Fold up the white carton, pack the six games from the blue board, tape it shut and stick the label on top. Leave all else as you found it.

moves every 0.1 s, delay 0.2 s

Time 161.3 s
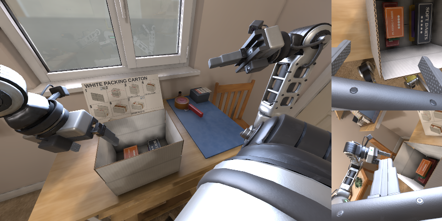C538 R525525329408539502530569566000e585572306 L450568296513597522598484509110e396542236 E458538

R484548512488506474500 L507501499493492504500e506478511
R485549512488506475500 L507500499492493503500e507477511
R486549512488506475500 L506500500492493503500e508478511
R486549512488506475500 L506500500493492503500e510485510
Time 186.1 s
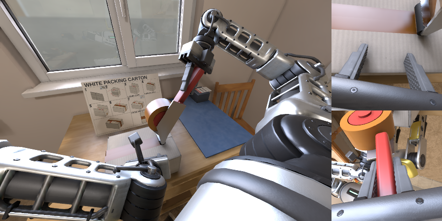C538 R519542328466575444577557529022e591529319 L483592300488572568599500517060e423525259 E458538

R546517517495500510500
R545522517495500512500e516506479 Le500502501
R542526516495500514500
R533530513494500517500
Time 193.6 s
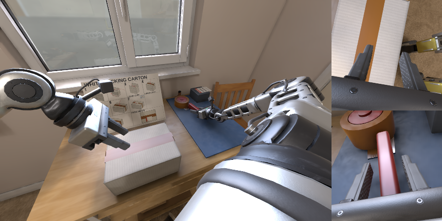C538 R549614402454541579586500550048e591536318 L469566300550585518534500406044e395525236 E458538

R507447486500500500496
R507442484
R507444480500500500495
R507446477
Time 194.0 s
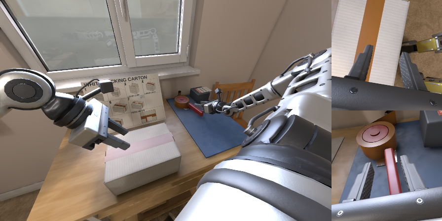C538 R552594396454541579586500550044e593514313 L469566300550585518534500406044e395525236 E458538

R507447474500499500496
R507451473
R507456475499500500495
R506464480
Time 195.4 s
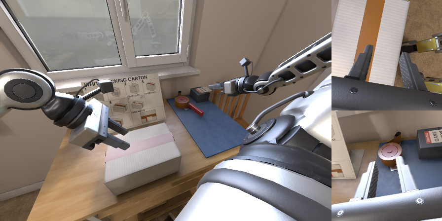C538 R557560378454542579586500550030e587480290 L469566300550585518534500406044e395525236 E458538

B500500536
R499500500500499500500 B500500543
L499500500 B500500550
R499500500 B500500557
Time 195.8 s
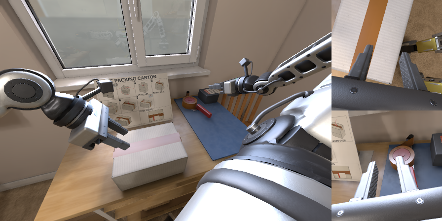C538 R557560378454542578586500551030e587480290 L469566300550585518534500406044e395525236 E458538

B500500563
B500500568
B500500572
R499499500 B500500575
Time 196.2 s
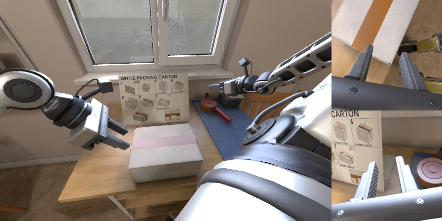C538 R557560378454542578586500551030e587480290 L469566300550585518534500406044e395525236 E458538

L500500499 B500500578
R500500500 B500500581
B500500582
B500500582
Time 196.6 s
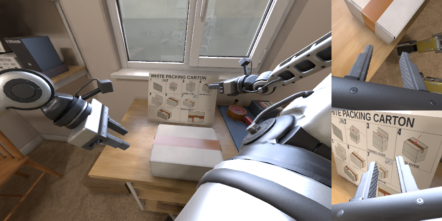C538 R557560378454542578586500551030e584480293 L469566300550585518534500406044e394525232 E458538

B500500581
B500500579
B500500577
B500500574
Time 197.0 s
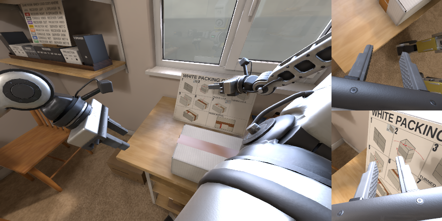C538 R557560378454542578586500551030e587480291 L469566300550585518534500406044e395525236 E458538

B500500570
B500500565
B500500559
B500500553
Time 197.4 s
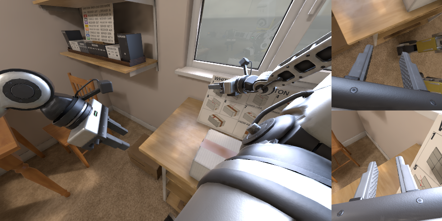C538 R557560378454542578586500551030e587480291 L469566300550585518534500406044e395525236 E458538

R501500500 B500500547
B500500540
R501500499 B500500532
R501500499 L501500501 B500500524
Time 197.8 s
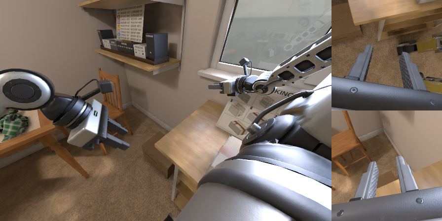C538 R557560378454542578586500551030e586480292 L469566300550585518534500406044e395525234 E458538

B500500516
R502500500 B500500508
B496500502
B486500499
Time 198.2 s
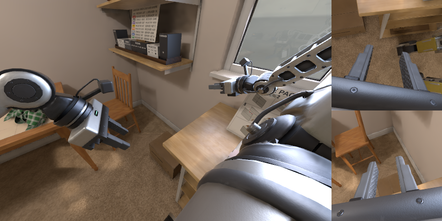C538 R557560378454542578586500551030e587480290 L469566300550585518534500406044e395525236 E458538

R500499499 B473500499
B462500500
B452500500
B444500500
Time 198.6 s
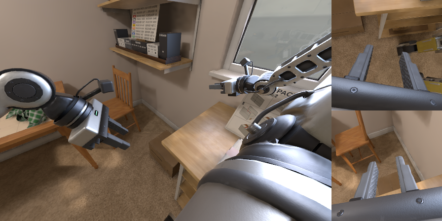C538 R558560378454542578586500551030e587480290 L469566300550585518534500406044e395525236 E458538

B439500500
B437500500
B438500500
B441500500
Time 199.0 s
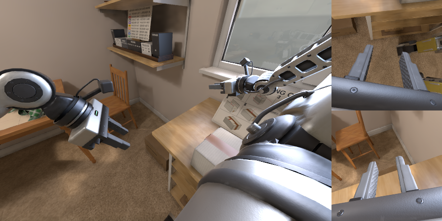C538 R557560378454542578586500551030e589480288 L469566300550585518534500406044e397525233 E458538

B447500500
B454500500
B464500500
B475500500
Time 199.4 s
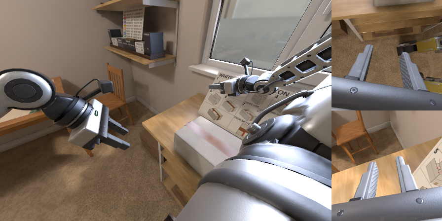C538 R557560378454541578586500551030e586480291 L469566300550585518534500406044e395525236 E458538

B488500500
B497500497
B501500489
B501500478
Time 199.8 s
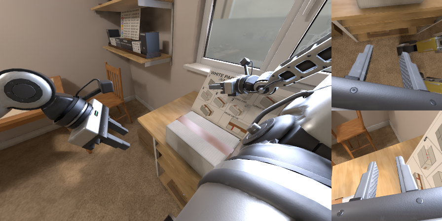C538 R557560378454541578586500551030e587480290 L469566300550585518534500406044e395525236 E458538

R502500500500501500500 B500500468
L501500500 B499500459
R501500499 L501500500500501500500 B499500450
B500500441
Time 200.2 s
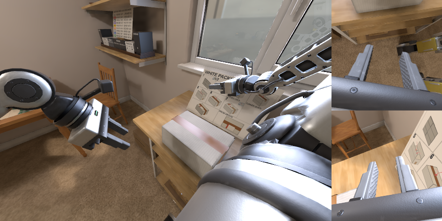C538 R558560378454542579586500550030e588480289 L469566300550585518534500406044e395525238 E458538

L501500500 B500500434
B500500429
R501500500 B500500426
B500500423
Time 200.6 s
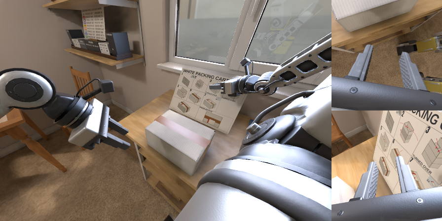C538 R558560378454542579586500550030e587480290 L470566300550585518533500406044e395525236 E458538

B500500422
B500500422
B500500424
B500500427
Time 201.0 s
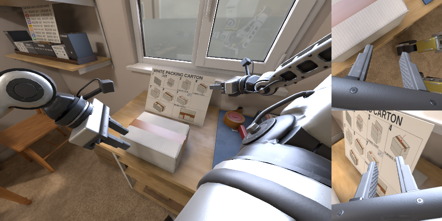C538 R558560378454542579586500550030e589480287 L470566300550585517533500406044e396525239 E458538

B500500431
B500500437
B500500445
B500500454
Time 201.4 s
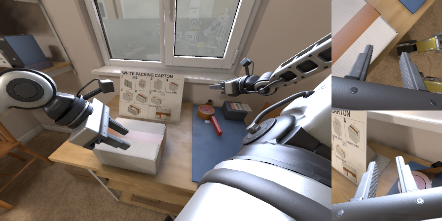C538 R558560378454542579586500550030e587480290 L470566300550585517533500406044e395525236 E458538

R499500500 B500500463
R499500501 B500500472
R499500501 B500500483
R498500501 L499500500 B500500493
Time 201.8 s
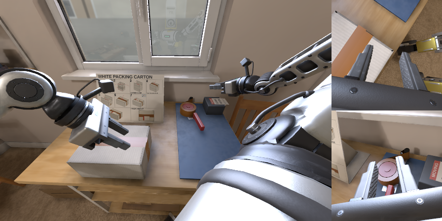C538 R558560378454542579586500550030e587480290 L470566300550585518533500406044e395525236 E458538

R498500500
hold
hold
hold
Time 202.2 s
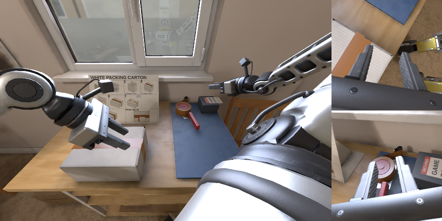C538 R557560378454542579586500550030e587480290 L470566300550585518533500406044e395525236 E458538

R507504504497505507500
R515507508493510514500
R522510511490514520500
R526512513488518524500
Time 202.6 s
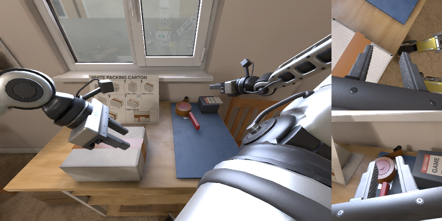C538 R562562380457541580590516541030e588482291 L469566300550585518533500406044e395526236 E458538

R529515515487520527500
R532516516486521529500
R533516517485522530500
R533517517485523531500
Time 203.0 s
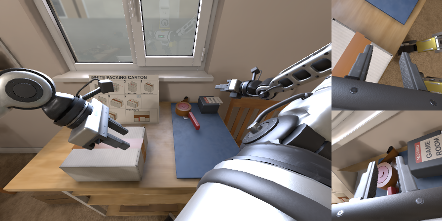C538 R575569387464541584581558506030e592489295 L469566300550585518533500406044e395526236 E458538

R533517516485523530500
R532516515485522529500
R529515513487520526500
R525513511489518523500
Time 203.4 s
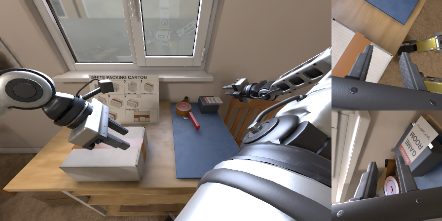C538 R587575393472545585550582472030e594495300 L469566300550585518533500406044e395526236 E458538

R520511509491514519500
R515508507493511515500
R508504504496506508500
hold
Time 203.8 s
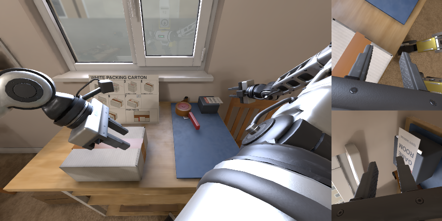C538 R596580397477550584516587453030e593500305 L469566300550585518533500406044e395526236 E458538

hold
R500500500500500500500
hold
R500506501503500501500
R499516503510500503500
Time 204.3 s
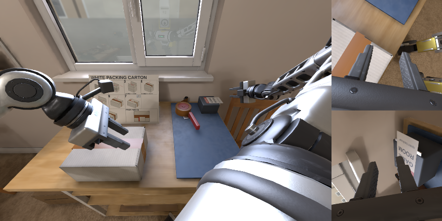C538 R597580397477550583513587452030e593500305 L469566300550585518533500406044e395526236 E458538

R499527504516500505500
R499534505521500506500
R499534505522501506500
R499531505520501505500
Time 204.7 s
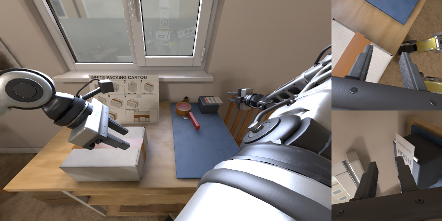C538 R597593399473525593506597476030e597516309 L469566300550585518533500406044e395526236 E458538

R498525509517500504500
R495519516512500504500
R494511519507501503500
R495504518503501501500
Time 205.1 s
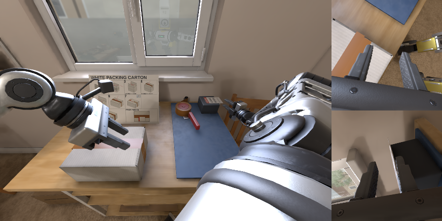C538 R595603405473502596500600498030e592539317 L469566300550585518533500406044e395525236 E458538

R496500514
R497500511
R498501507500500500470
hold
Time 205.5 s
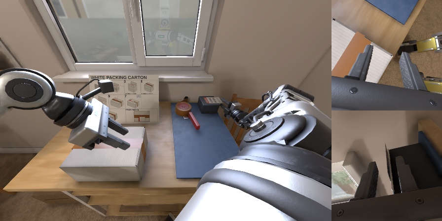C538 R594603410473500596499600500030e589545319 L469566300550585518533500406044e395525236 E458538

hold
hold
R504499500
R511497500
R516490500
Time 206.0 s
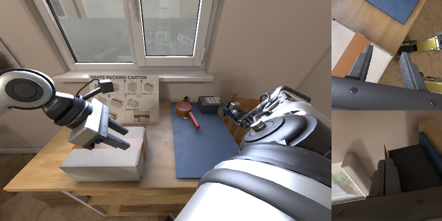C538 R593603411473500596499600500000e588546319 L470566300550585518533500406044e395526236 E458538

R515480500
R507472500
R501467500
R498468500
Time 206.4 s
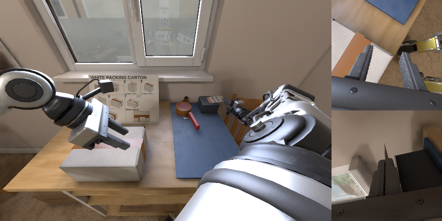C538 R599597411473500596500600500000e591540317 L469566300550585518533500406044e395526236 E458538

R498472500
R498480500
hold
R499499500
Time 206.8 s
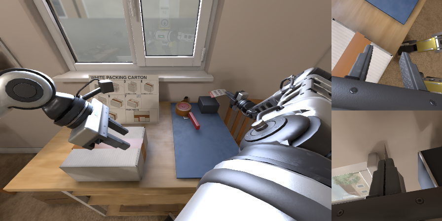C538 R598583411474500596500600500000e595529314 L470566300550585518533500406044e395526236 E458538

hold
hold
B496500496
B484500483
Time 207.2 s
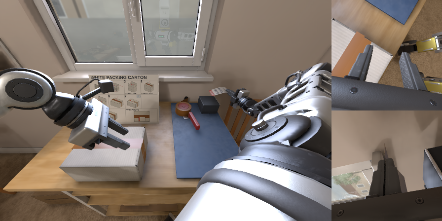C538 R598583411473500596500600500000e595528314 L470566300550585518533500406044e395526236 E458538

B468501466
R504499497 B455502452
R504499497 L503499499 B450502448
B454502452
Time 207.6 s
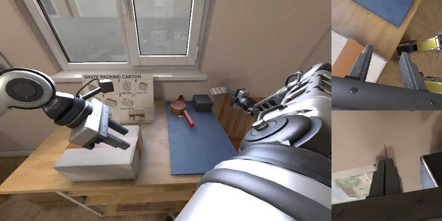C538 R598583411473500596500600500000e599528309 L470566300550585517533500406044e398526236 E458538

B465501463
R498500501 B482501480
R497500502 L497501501
R496501503
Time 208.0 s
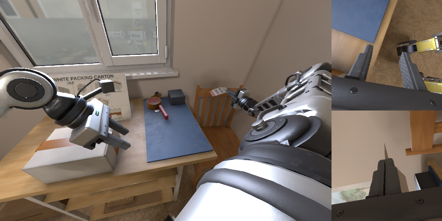C538 R598583411473500596499600500000e594529315 L470565300550585518533500406044e395526237 E458538

hold
R501500500 L501499499
hold
hold
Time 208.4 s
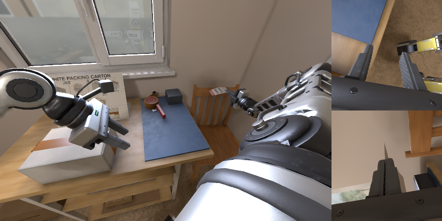C538 R598583411473500596499600500000e595529314 L469566300550585518533500406044e395526236 E458538

hold
hold
E509500
E535500
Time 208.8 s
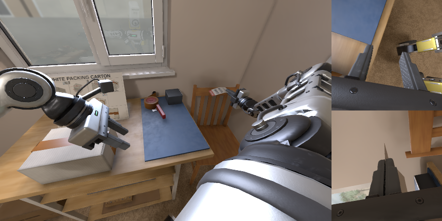C538 R598583411473500596499600500000e595529314 L469566300550585518533500406044e395526236 E458538

E567500
E595500
E606500
E597500
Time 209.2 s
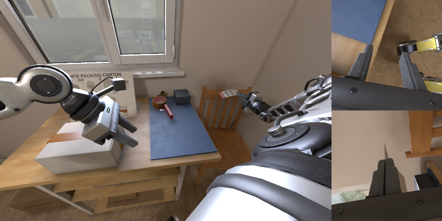C538 R628583391490500600499600500000e608529296 L482566304552585509516500401044e398526254 E468538

E569500
hold
hold
hold
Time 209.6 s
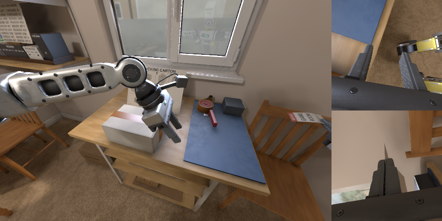C538 R682583327530500595500600500000e627529247 L514566304551585488476500403044e417526291 E491538

hold
hold
hold
R498500500 L499500501
R488500501 L495500504
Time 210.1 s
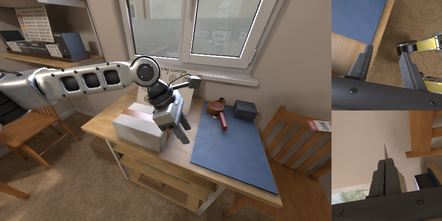C538 R684583323532500595500600500000e627529245 L515566304551585487475500403044e418526292 E492538

R476499502500499500500 L491500507
R468498503 L490500508500501500500
R465498504500499500500 L489501508
R462499504 L488501510500501500500
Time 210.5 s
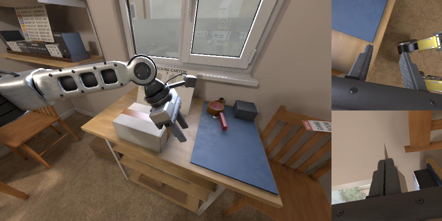C538 R675583324531500595500600500000e627524243 L512566306551585486474500403044e416526291 E492538

R459498504500499500500 L487500511
R456498504500498500500 L485500512500501500500
R453498504 L484500513
R451498505500498500500 L484500513500501500500
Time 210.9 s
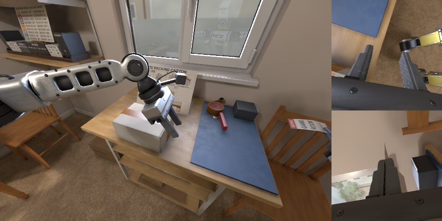C538 R657582326530500595499600500000e626519240 L506566311551585486473500404044e412528290 E492538

R449498505 L483501513
R447498505501498500500 L482501514500501500500
R444498505 L481500515500502500500
R443499505500498500500 L481500516
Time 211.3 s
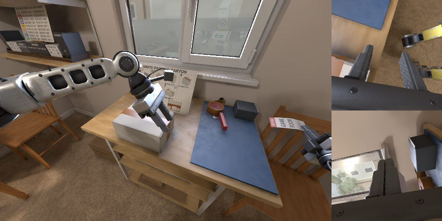C538 R631581328528500596499600500000e626519240 L498566318551585485471500404044e409529289 E492538

R441498506 L481501516500501500500e495497497
R439498506500498500500 L480501516500502501500e497498498
R438498506500498500500 L480500516e498500499
R437498506500498499500 L480500516500501500500e498501499
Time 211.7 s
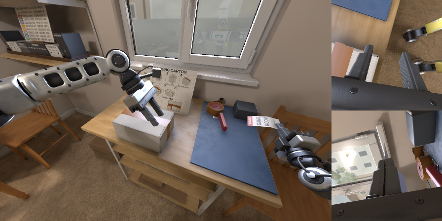C538 R608580330526500597499600500000e627525244 L490566324550585483469500405044e407529288 E492538

R436497506501498499500 L480500516
R435498506500498500500 L480501516500501500500
R435497506500498500500e482545537 L480501516500502500500
R434498506500498500500 L481501515
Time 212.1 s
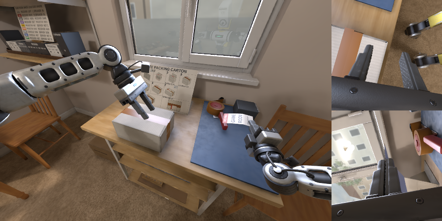C538 R580578333523500597500600500000e624542255 L481565331550585482467500405044e406529287 E492538

R433498506500498500500 L482501515500501500500
R433498506500498500500 L482501515
R433497506501497500500 L482500515501501501500
R433497506e445536535 L482500514501502501500
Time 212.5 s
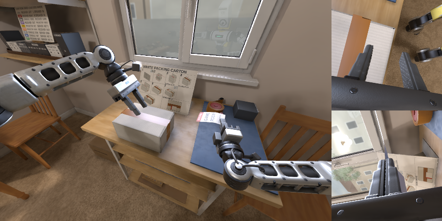C538 R547578336520500598500600500000e610564272 L472566339550585481465500406044e407530288 E492538

R433498506500498500500e440533528 L484500513
R433498506500497500500e438538512 L485501513500501500500
R434498505e437535503 L485501512
R435498505500498500500e436527500 L486500510500501500500
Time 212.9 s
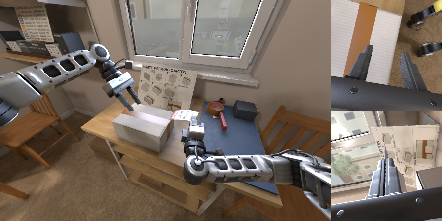C538 R522577338518500598500600500000e584581283 L466567344549585481463500407044e410529289 E492538

R436498505500498500500e438516502 L488500510
R437498505500497500500e440506505 L490501509
R438497505e443498505 L491500507
R439498505500498500500e444494503 L492500507500501500500
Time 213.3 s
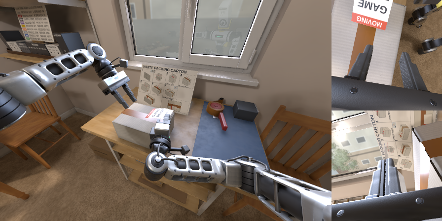C538 R490576341516500599500600500000e556588285 L460567348549585480462500407044e413529290 E492538

R445500505500498500500e451491500 L492501507
R468508502 L495508504
R493516499 L499516501
R505522499 L501523500
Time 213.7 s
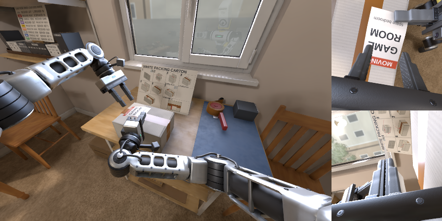C538 R472578342514499599500600500000e536586285 L457569351549585479462500408044e416529292 E492538

R506522499 L501525500
R506520498499499500500 L500527500
R507517497 L501528499
R506513498 L501526500
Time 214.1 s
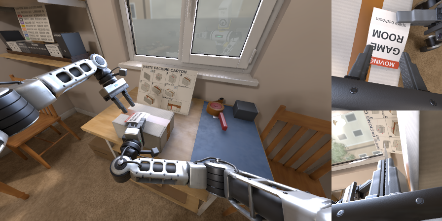C538 R474586342514500599500600500000e539589282 L457579351549585479462500408044e415535291 E492538

R504509498 L500523500
R502505499 L500520500
L500516500
R501502500500500500500 L500511500
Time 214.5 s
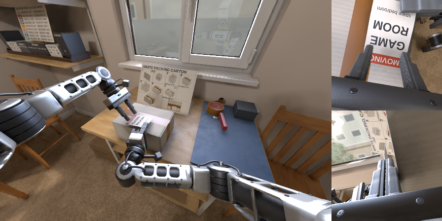C538 R476589341513500599500600500000e541590281 L458589350549585479462500408044e416540291 E492538

L500507500
hold
L499505501
hold
